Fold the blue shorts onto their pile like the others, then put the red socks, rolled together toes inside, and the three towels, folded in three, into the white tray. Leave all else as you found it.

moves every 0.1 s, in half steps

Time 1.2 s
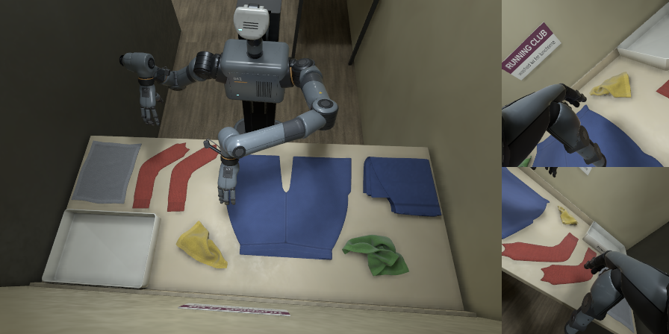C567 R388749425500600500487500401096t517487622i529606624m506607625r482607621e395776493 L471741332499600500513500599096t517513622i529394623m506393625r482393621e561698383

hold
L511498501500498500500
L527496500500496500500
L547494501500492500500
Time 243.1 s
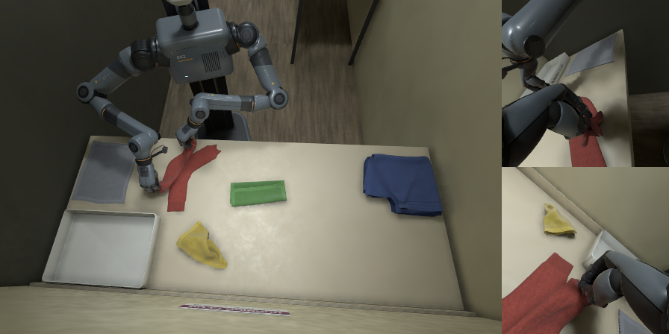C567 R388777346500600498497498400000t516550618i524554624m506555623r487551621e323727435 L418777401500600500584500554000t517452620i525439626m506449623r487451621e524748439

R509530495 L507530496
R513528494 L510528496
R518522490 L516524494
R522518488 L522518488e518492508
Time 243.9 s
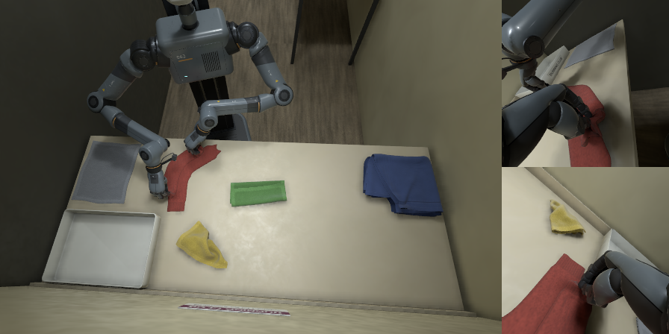C567 R396787341500600498497498400000t516550618i524554624m506555623r487551621e330736429 L426787397500600500584501554000t517452620i525439626m506449623r487451621e531747443

R526514487 L526512487
R525512486 L525514486
R523512487 L525512486
R525510489 L523510487
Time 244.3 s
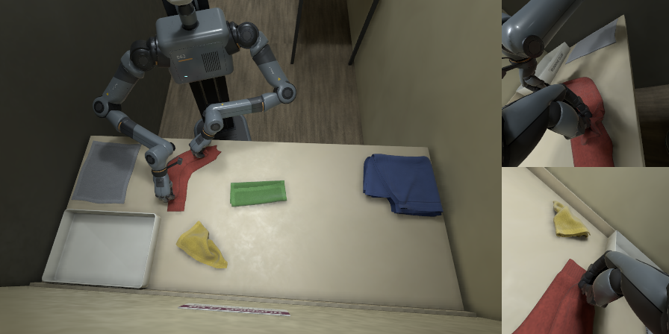C567 R401790338500600499497499400000t516550618i524554624m506555623r487551621e335740426 L432790394500600500584500554000t517452620i525439626m506449623r487451621e534746445

R520508490 L520508490
R516506494 L515506492
R507504496 L507504496
hold
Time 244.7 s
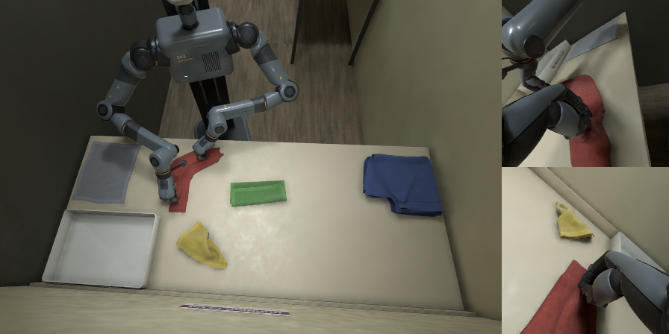C567 R405791336500600499497499400000t516550618i524554624m506555623r487551621e338742424 L435791392500600500584501554000t517452620i525439626m506449623r487451621e536745446

hold
hold
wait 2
R501500501 L503500500
R500498500 L501498501
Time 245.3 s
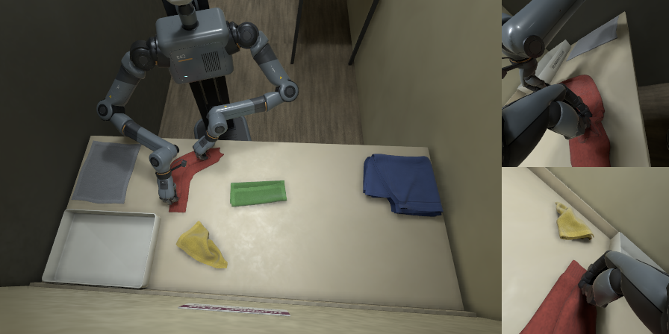C567 R405791336500600498497498400000t516550618i524554624m506555623r487551621e338742424 L435791392500600500584500554000t517452620i525439626m506449623r487451621e536745446

R497492503 L496492504
R491486505 L490486507
R485480508 L485478508
R484476509 L484474509
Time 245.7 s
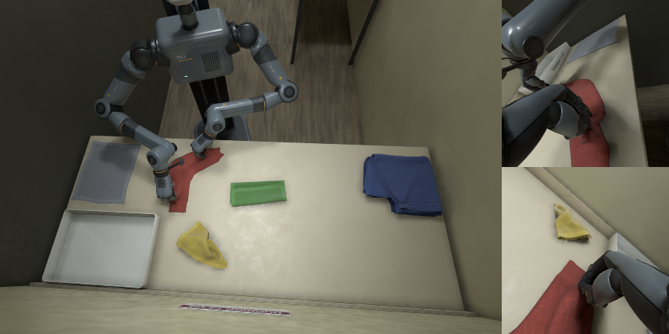C567 R403787337500600498497498400000t516550618i524554624m506555623r487551621e336740425 L433787394500600500584501554000t517452620i525439626m506449623r487451621e535745445

R484474509e481478503 L485474508
R485472508 L487472506
R490470507 L487470504
R493470507 L490470501
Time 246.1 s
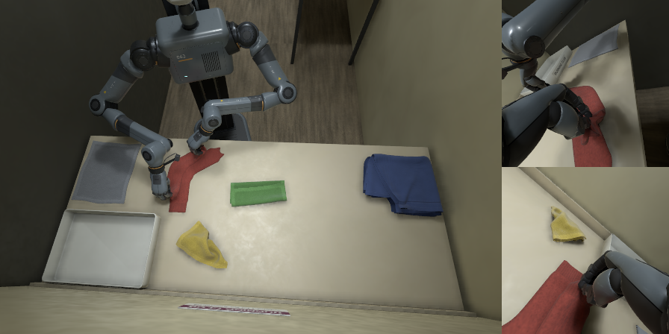C567 R400781339500600498497498400000t516550618i524554624m506555623r487551621e332736426 L430781395500600500584501554000t517452620i525439626m506449623r487451621e534744443

R493470507501500501500 L493470501
R493470507 L494470503
R494468505 L494468500
R494468505 L494468500
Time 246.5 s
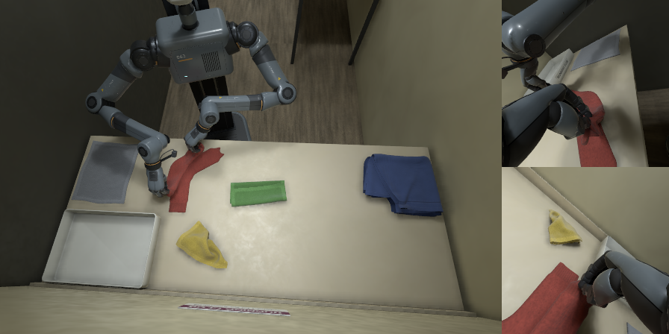C567 R398775341499600499497499400000t516550618i524554624m506555623r487551621e330733426 L429774395500600500584501554000t517452620i525439626m506449623r487451621e533742440

R494468505 L494468500
R496476504 L494476500
R500498503 L497498500
R503518500 L501518499
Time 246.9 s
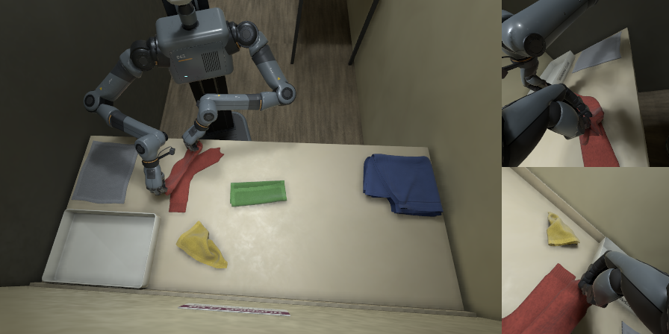C567 R398772341499600499497499400000t516550618i524554624m506555623r487551621e329731426 L428772395500600500584500554000t517452620i525439626m506449623r487451621e532741438

R504528499 L506528497
R507530496 L510530496
R512528495 L513528494
R518520490 L519522491
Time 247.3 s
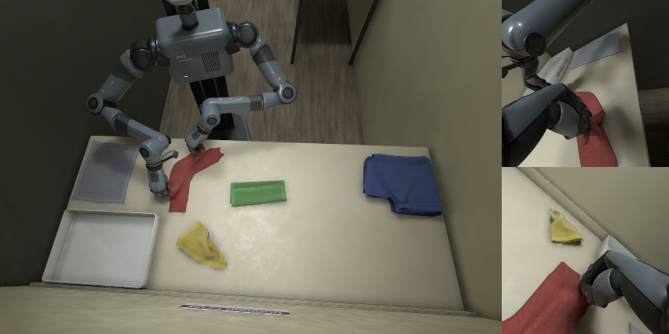C567 R400778340499600499497499400000t516550618i524554624m506555623r487551621e331734426 L430778394500600500584500554000t517452620i525439626m506449623r487451621e533743441

R523514487 L523516487
R528510486 L528512486
R526512487 L526510487
R525514486 L525514489
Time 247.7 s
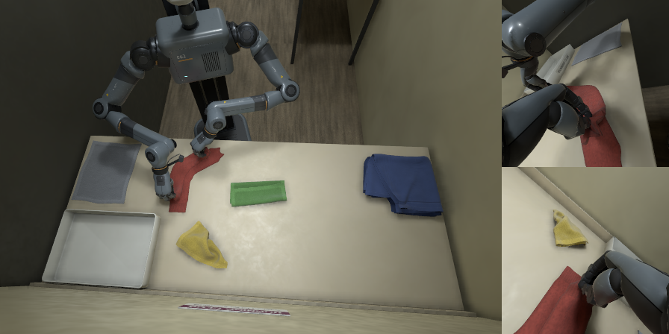C567 R405780337499600499497499400000t516550618i524554624m506555623r487551621e336738422 L435780391500600500584501554000t517452620i525439626m506449623r487451621e536742443

R523518487 L523518487
R522520488499500499500 L521520487
R519522491 L520522490
R517524492 L517524492
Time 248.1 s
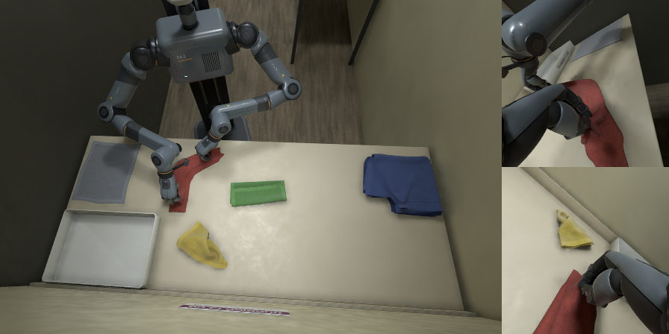C567 R410785335500600499497499400000t516550618i524554624m506555623r487551621e340741420 L440785388500600500584500554000t517452620i525439626m506449623r487451621e539742446

R515526492 L515526492
R510526493e510504493 L512526495
R507522496 L507522496
R503514497 L504514499
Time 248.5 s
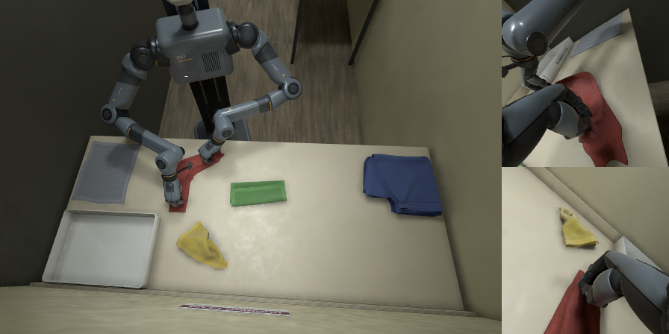C567 R412791333500600499497499400000t516550618i524554624m506555623r487551621e343742418 L442790387500600500584500554000t517452620i525439626m506449623r487451621e539743447

L501506499
hold
L500500500
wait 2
R501500501t505520489
Rt504512494i499488495m500496498r500504500 Lt503483491i498520492m500502499r500496500
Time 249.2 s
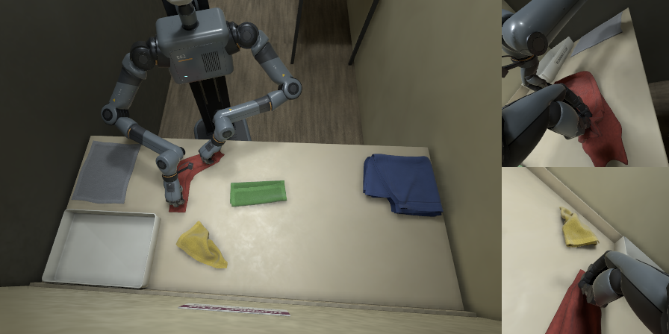C567 R412791333500600498497498400000t516550618i524554624m506555623r487551621e343743419 L443791387500600500584500554000t517452620i525439626m506449623r487451621e539743448

Rt502491502i500504499m500508500r499514501 Lt500505500i500503497m500489501r499485501
Rt500472505i501514501m500517501r498520501 Lt499525503i501489499m500478502r498474502
Rt500469505i502519501r498520500 Lt499530504i501486499r498480500
Rt500477503m500513501r499511499 Lt500526503i501485500m500485501r499490498
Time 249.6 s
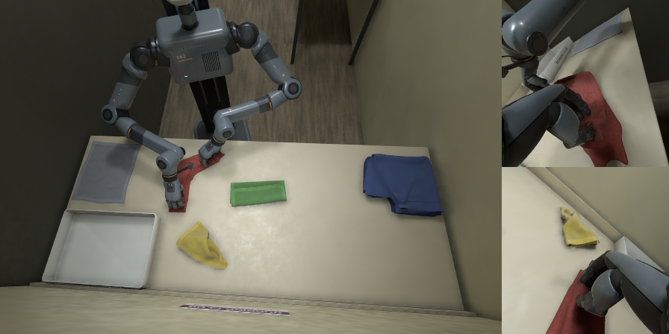C567 R412791333500600498497498400030t516524623i526570625m506570624r485572622e343743419 L443791387500600500584500554030t517475624i526428625m506429625r485427622e539743448

Rr500505499 Lt500511501i501494500m500494500r500496498
Lt500503500
Ri500501500
hold
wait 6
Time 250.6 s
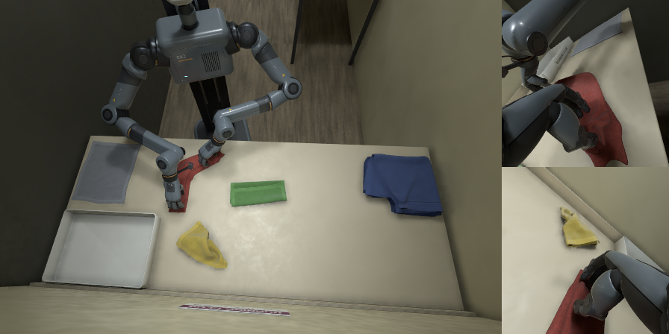C567 R412791333500600498497498400040t516518623i526575625m506575624r485575621e343743419 L443791387500600500584500554041t517482624i526425625m506425625r485424621e539743448

R497488497t500499500i500501500m500501500r500501500 L501488501i500499500m500499500
R497474494t500498500i500502500m500502500r500503500 L504474504t500502500i500498500m500498500r500498500
R500458494500498500500 L510458505
R500448497501496501500t500498500i500502500m500502500 L514450504i500498500m500498500
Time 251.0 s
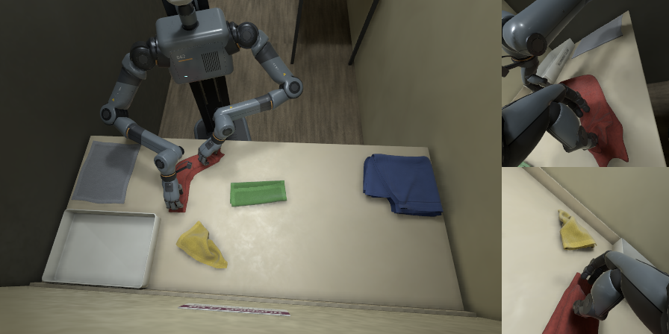C567 R412786332500600499497499400043t516517623i526576625m506577625r485577621e343741418 L444786387500600500584501554043t517483624i526423625m506423625r485423621e541741447

R489446502501494501500 L523450501t500501500r500499500
R477450507501492499500r500501500 L528456499t500501500r500499500
R463456512501492499500i500501500m500501500 L531462496i500499500e525466504
R457464518500492500500t500499500i500501500r500501500 L533468495t500502500m500499500r500499500
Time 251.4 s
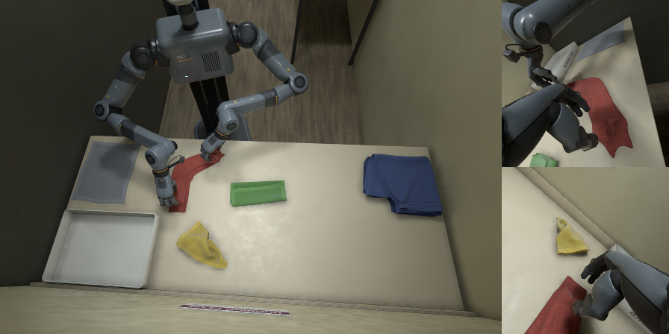C567 R407775334500600499502499400046t516516623i526578625m506578625r485578621e338736419 L449776387499600500584501554045t517484624i526422625m506422625r485422621e546734448

R455470519500492500500 L534476496
R454476520501494501500t500498500i500501500m500501500r500501500 L537480496i500499500m500499500r500499500
R452480522501494501500 L537484496
R452484522501494499500i500501500r500501500e459460535 L537486493i500499500m500499500r500499500
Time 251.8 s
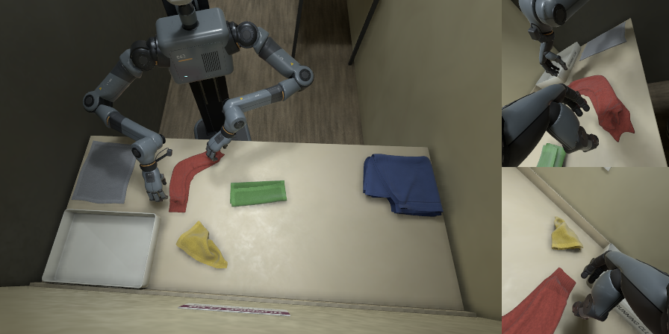C567 R397769338500600499508499400048t516514623i526579625m506579625r485579621e328729426 L457771386499600500584501554048t517485624i526421625m506421625r485421621e551729451

R451488523501494499500 L537490493
R449490524501496501500i500501500m500501500r500501500 L536492495t500501500i500499500r500499500
R449494527501496501500 L537494496
R451496526500496500500 L536496495
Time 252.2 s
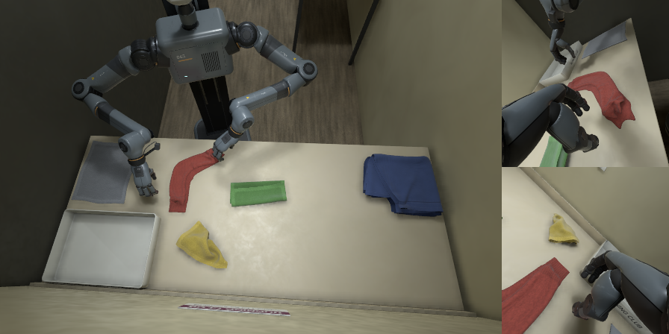C567 R386767344500600500511500401049t516514623i527579625m506580625r484580621e320720435 L465769385499600499584501554049t517486624i527420625m506420625r484420621e555725455

R459498521500496500500 L529498496
R471498515 L520498498
R485500508 L511500498
hold
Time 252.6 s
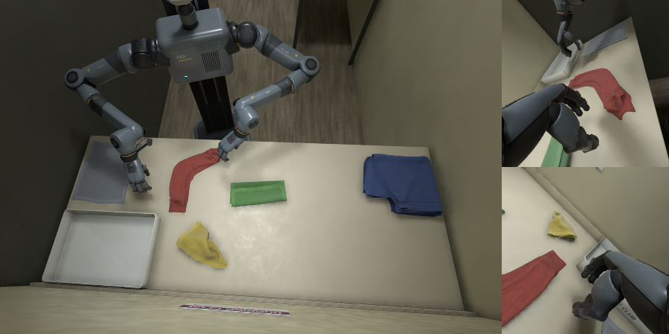C567 R379767347500600500513500401049t516514623i527580625m506580625r484580621e316714441 L470769384500600499584501554050t517486624i527420625m506420625r484420621e557723457

R500500500
hold
L497500503t500499500i500501500
L485502508500502500500
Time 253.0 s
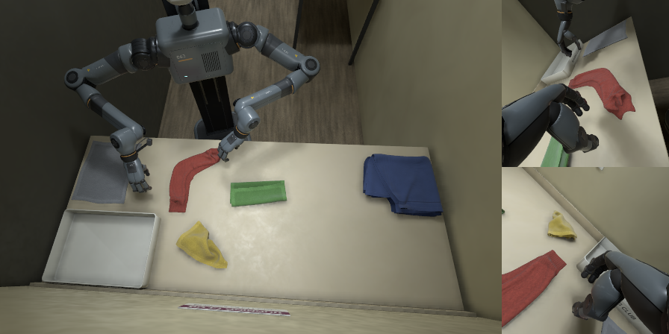C567 R379767347500600500513500401049t516514623i527580625m506580625r484580621e317714441 L470769384500600500584501554049t517486624i527420625m506420625r484420621e557723457

L470508511499504501500t500498500i500502500m500502500r500502500
L454514517497506506500t500495500i500503500
L444524524495508507500t500498500m500502500
R499500501 L441532527495510507500t500495500i500503500m500502500r500503500
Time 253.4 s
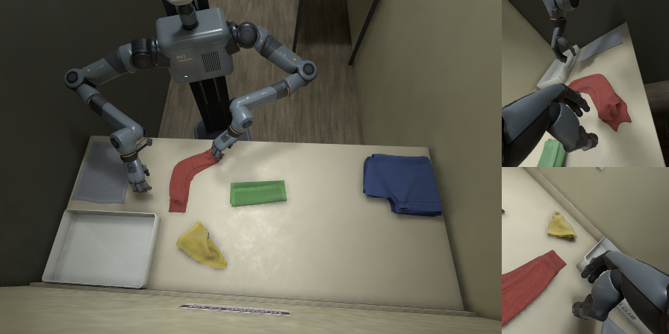C567 R379767347500600500513500401049t516514623i527580625m506580625r484580621e317714441 L461772388497600498586504551044t517483624i526423625m506422625r485422621e554728456

L445538523495510507500t501488498i499507499m500504499r500504500
L452548519495508507500t500499500i500501500m500501500
L459554518497506506500t501493499i500505500m500503500
L472548514t500505500i500498500m500501500
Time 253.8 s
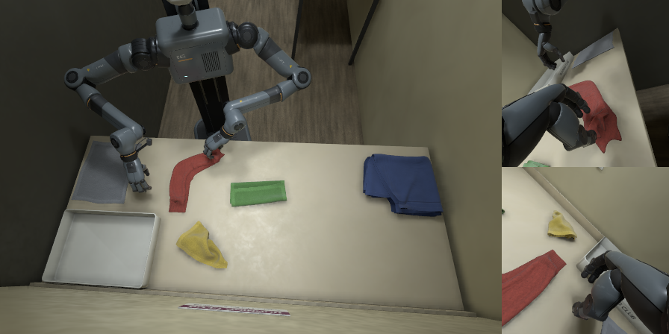C567 R379767347500600500513500401049t516514623i527580625m506580625r484580621e316714441 L451781392492600496589509545035t517477623i526427625m506425624r485425621e549737456

R501500499 L484536509i500499500m500501500
L493520504
hold
hold
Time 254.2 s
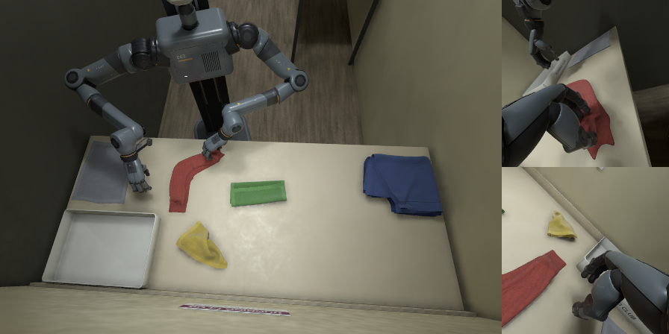C567 R379767347500600500513500401049t516514623i527580625m506580625r484580621e317714441 L447788393492600495589510545038t517481623i526426625m506426624r485426621e547741456

hold
L500504500
L500512500
L500518500
L500520500
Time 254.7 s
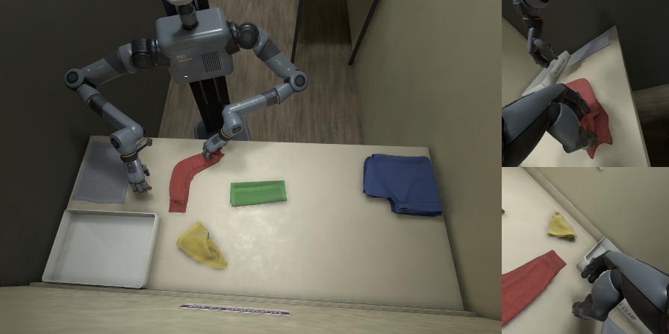C567 R379767347500600500513500401049t516514623i527580625m506580625r484580621e317714441 L447790393492600495589510545038t517481623i526426625m506426624r485426621e547741457

L500518500
L500512500
L500506500
L500506500
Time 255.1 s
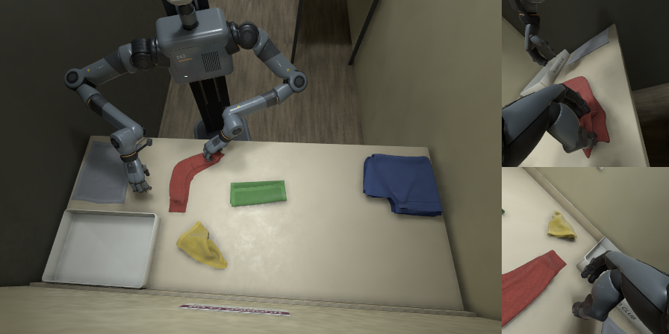C567 R379767347500600500513500401049t516514623i527580625m506580625r484580621e317714441 L447793393492600495589510545038t517481623i526426625m506426624r485426621e546742457

L500506500
L500506500
L500506500
L500508500
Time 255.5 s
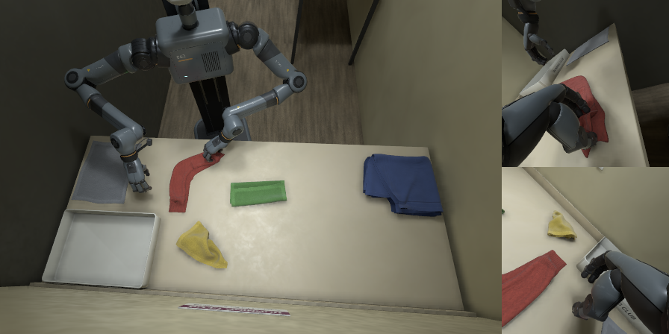C567 R379767347500600500513500401049t516514623i527580625m506580625r484580621e317714441 L447794393492600495589510545038t517481623i526426625m506426624r485426621e546743457

L500508500t500500501
R500500500
hold
R499500499 L500508500
L500506500t500499500
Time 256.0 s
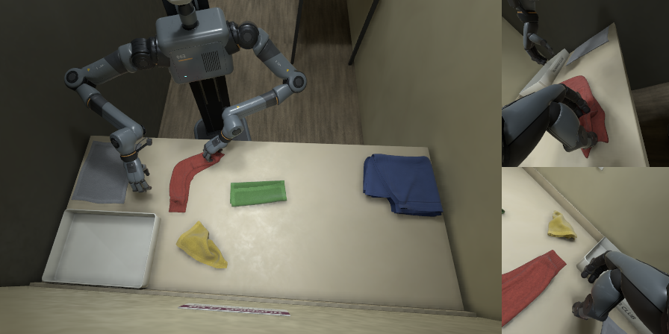C567 R379767347500600500513500401049t516514623i527580625m506580625r484580621e316714441 L447794393492600495589509545038t517481624i526426625m506426624r485426621e546743457

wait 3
Lt500496500i500502500m500501500r500505500
L499508499t501488498i500506499m500503499r501506500
L497508497t502477494i499512497m500506498
L496506498501500499500t504467489i499518495m500510498r500503500
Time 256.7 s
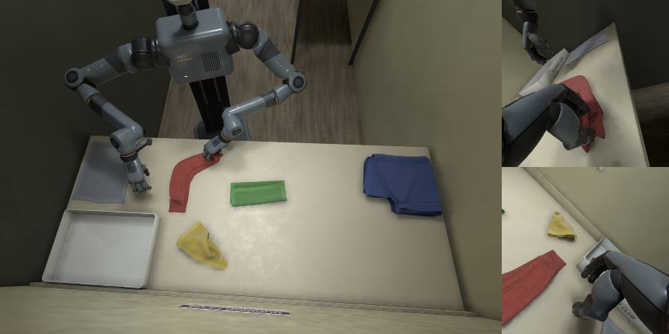C567 R379767347500600500513500401049t516514623i527580625m506580625r484580621e316714441 L447794393492600496589509545022t517469622i525433623m506429623r485431621e545743457

Lt503472489i499517495m500510498r500503500
L499502499501500499500t502484493m500508498r500505500
R503500500 L499504499t502487495i499513497m500506499r501506500
L499506499500500497500t501492497i499510498
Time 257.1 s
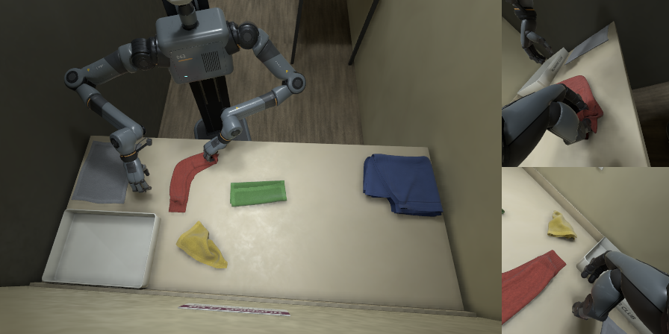C567 R379767347500600500513500401049t516514623i527580625m506580625r484580621e317714441 L446795393493600496589508545001t518455618i525438623m506437622r486436621e545744456

R500500500 L499506499t502486494i499514496m500507499r500504500
L499508499503500497500t502486495r500504500
L497508497503500497500t503479490i499517494m500508498
Lt503482492i499515495r500503500
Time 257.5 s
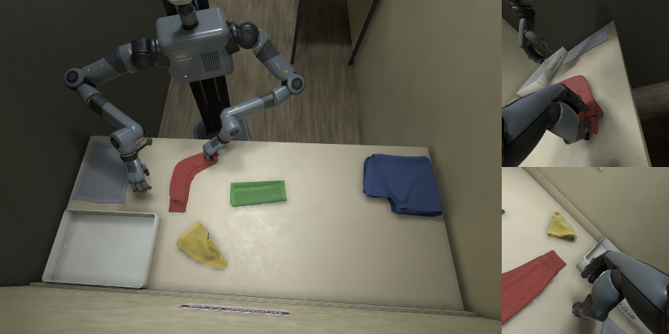C567 R379766348500600500513500401049t516514623i527580625m506580625r484580621e317714441 L446794392494600497589507545001t518456619i525440623m506439623r486441621e544744455

L499508499t503479489i499518493m500509497
L499508499502500496500t503477489i498519493r500502500
R499502499 L496508498t504477488m500509497
L496508498503500497500t504476488r500502500
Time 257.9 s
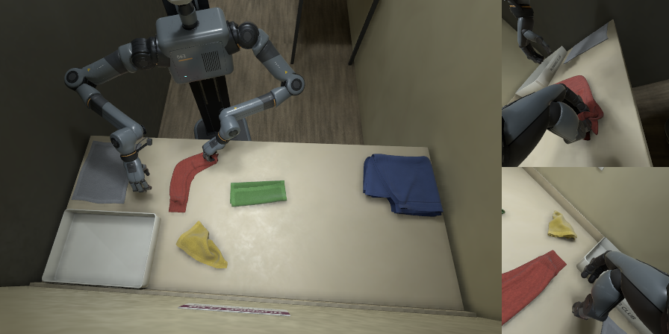C567 R379767348500600500513500401049t516514623i527580625m506580625r484580621e317714441 L445794392495600497589505545000t518457620i525440624m506440624r487443621e543744454

L499508499503500497500i498520492m500510496r500502500
Lt504475487
L500508500m500510496
Li498520491r500501500
Lm500510496
Lt504474487
hold
Li498521491
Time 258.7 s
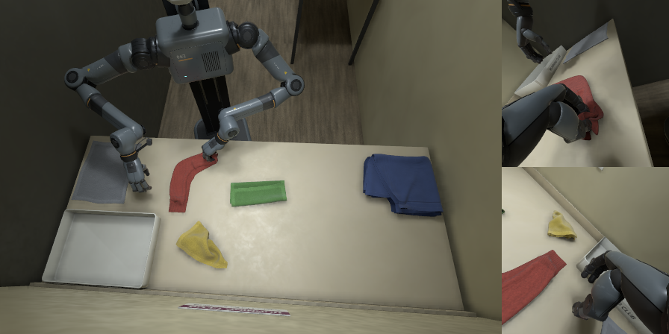C567 R379767348500600500513500401049t516514623i527580625m506580625r484580621e316714441 L445794392496600498589504545000t517457620i525441624m506441624r487446621e543744453

Lt504474486m500511495r500501500
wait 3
L499496499
L499490499502500496500
L494480497503500494500
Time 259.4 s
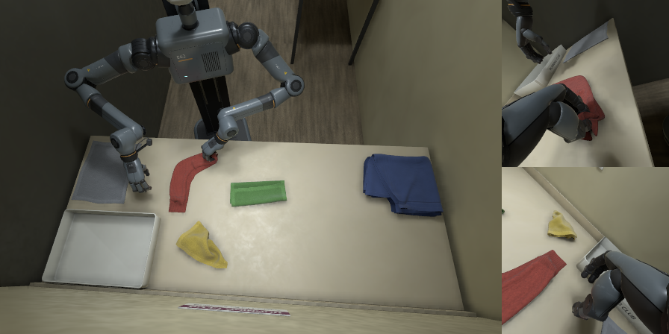C567 R379767347500600500513500401049t516514623i527580625m506580625r484580621e316714441 L445793392498600499589503545000t517457621i525440625m506441624r487446621e542743452

L488472495505500490500
L483470491508500485500
L478476488512500478500
L472482484514500474500t504473486
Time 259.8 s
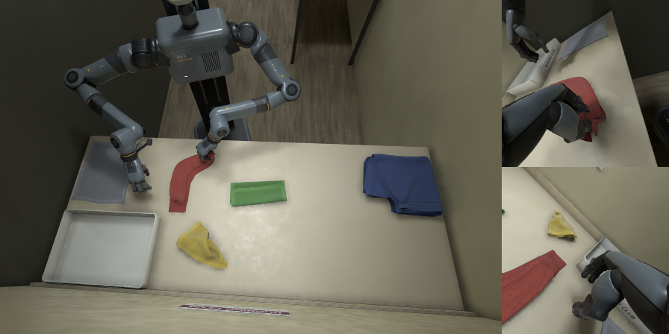C567 R379767347500600500513500401049t516514623i527580625m506580625r484580621e316714441 L441787390511599506589487544000t517457621i525441625m506441624r487447621e537740442

L470488484513500472500
L470496484513500475500i498522491
L470502484513500475500r500501500
L472506484513500475500
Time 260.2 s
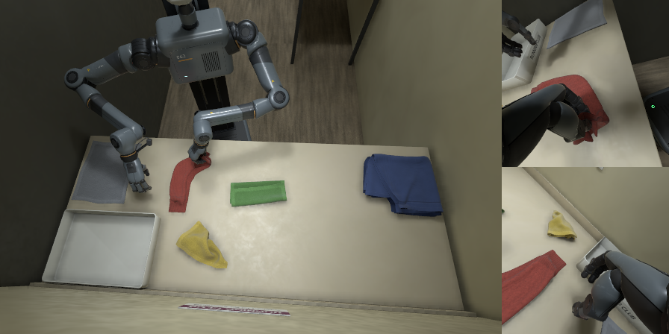C567 R379767347500600500513500401049t516514623i527580625m506580625r484580621e316714441 L435786387531594516584466542000t517457621i525441625m506441624r487447621e524736429

L471508483513500475500t505472485i498522490m500511495
L470512484511500477500
L471518486510500478500
L479518489507500483500
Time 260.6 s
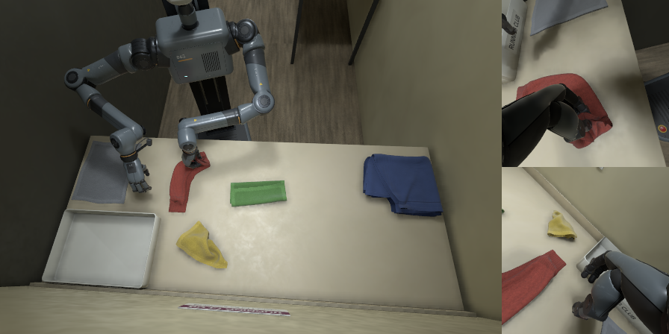C567 R379767347500600500513500401049t516514623i527580625m506580625r484580621e316714441 L429789384546585523576448539000t517457621i525441625m506442624r487447621e508732421

L486514494505500490500
L493508498503500494500
hold
hold
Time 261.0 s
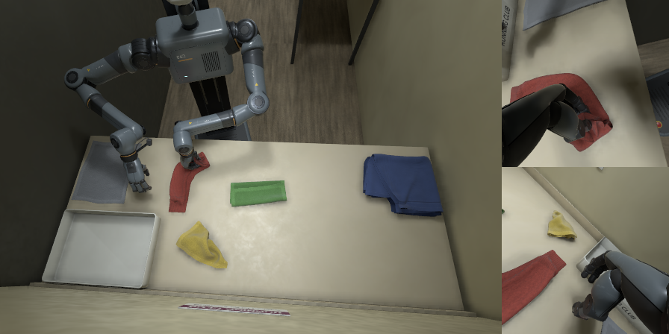C567 R379767347500600500513500401049t516514623i527580625m506580625r484580621e316714441 L428790384550583525574444538000t517457621i525441625m506442624r487447621e503731420

L499500499497500506500t504474486i498520491m500510496
L497500497494500511500t504478490i499518493m500509497
L497500497491502517500t503485494i499513495m500506498r500498500
L494500497490502519500t501498499i500505498m500502499r500495500
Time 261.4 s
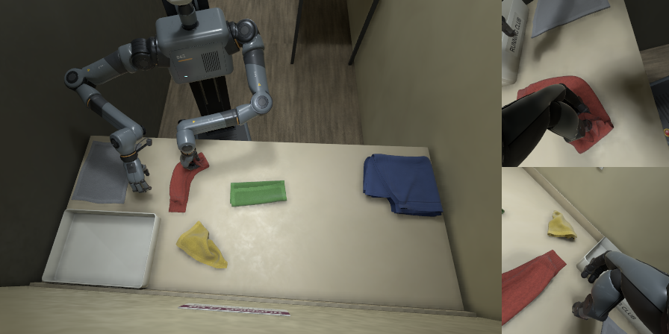C567 R379767347500600500513500401049t516514623i527580625m506580625r484580621e316714441 L427791383542589520579454540000t517458622i525442625m506442625r487446621e506733421

L494500497489500521500t500512502i501495500m500494500r499489500
L492500497488500522500t500509502i500499500m500498500r499494500
L492500497490500522500t500514502i501492500m500493500r499492500
L494500497490500522500t500506501i500497500m500498500r500498500
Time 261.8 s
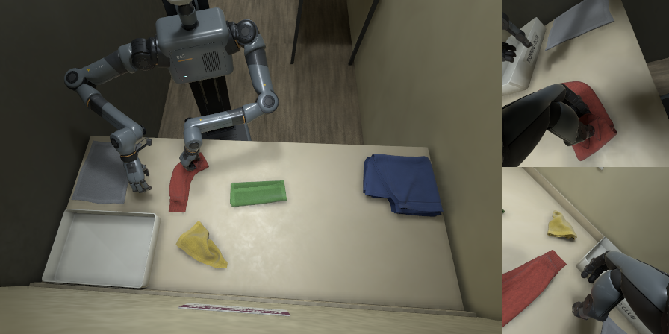C567 R379767347500600500513500401049t516514623i527580625m506580625r484580621e316714441 L425791382526596513585470543017t517470624i525437625m506437624r486437621e513737425

L492498497488500522500t500508500i501493500m500493500r499493500
L493498495488500522500t500501500i500499500m500498500r500498500
L492500497489500521500t500505500i501494500m500494500r499493500
L492500497489500521500t500501500i500498500m500498500r500498500
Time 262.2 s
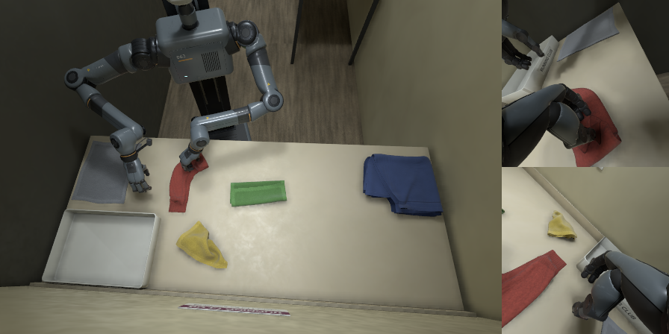C567 R379767347500600500513500401049t516514623i527580625m506580625r484580621e316714441 L422791381511599505589489544027t517475624i525432625m506431624r485431621e518741430

L492500497492500518500t500505500i500495500m500496500r500495500
L496500498495500512500m500497500
L497498500497500506500
Lt500501500
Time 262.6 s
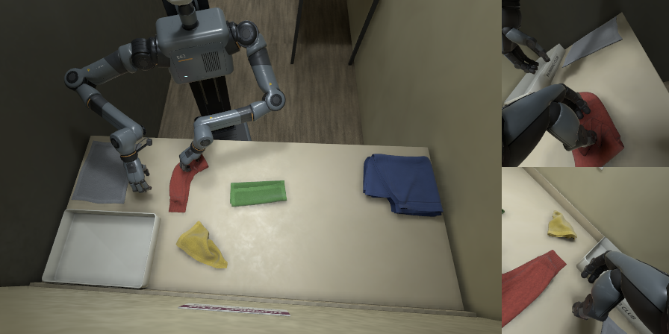C567 R379767347500600500513500401049t516514623i527580625m506580625r484580621e316714441 L421790380503600501589497545034t517479624i526428625m506428624r485428621e520743433

L500500500
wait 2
L500498500499500501500
L499492499497500506500t500501500i500498500m500499500r500499500
L496482498495500512500t500502500m500498500r500498500
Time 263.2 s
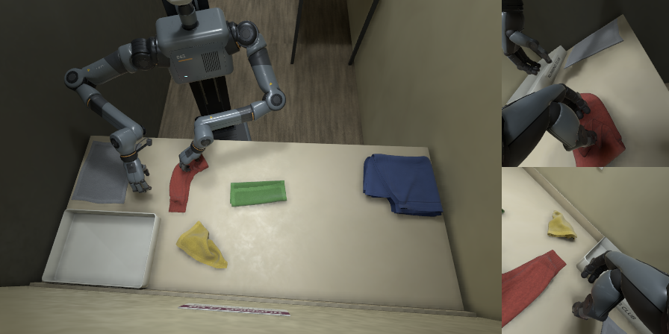C567 R379767347500600500513500401049t516514623i527580625m506580625r484580621e316714441 L421789380500600499589500545035t517479624i526427625m506427625r485427621e521744433

L496472498492500518500t500505500i500495500m500495500r500495500
L499470501487500525500t500502500i500498500m500498500r500498500
L506474503486500529500t500504500i500496500m500496500r500496500
L514482506486500529500t500502500i500499500m500498500r500499500
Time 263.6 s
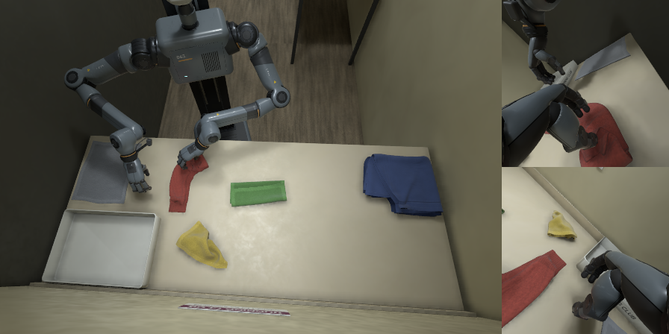C567 R379767347500600500513500401049t516514623i527580625m506580625r484580621e316714441 L420784380484598492588518544042t517482624i526424625m506424625r485424621e526747439

L523486511486500529500t500504500i500496500m500496500r500496500
L533490516487500528500t500502500i500498500m500499500r500498500
L539492519487500525500t500504500i500496500m500497500r500496500
L541494519488498522500t500502500i500498500m500498500r500498500
